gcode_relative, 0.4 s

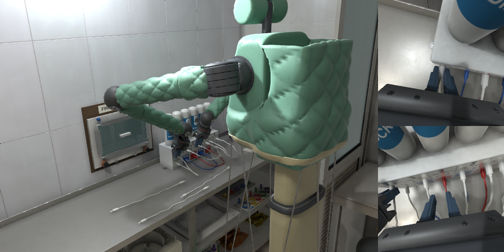R 661 -110 144, 41 4 -91, 9 -100 0, 24. L 691 39 103, 41 3 -91, 8 -100 0, 12. Base. Camera -764 1078 880, 75 -59 -31, -63 -78 -4

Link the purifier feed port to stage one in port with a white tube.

T1 G91 G1 X-1.0 Y-0.4 Z0.6
T2 G91 G1 X-1.0 Y0.5 Z0.7 A0.1 B0.2 C0.1 S23.2
M100 (base) -0.4 0.0 0.0
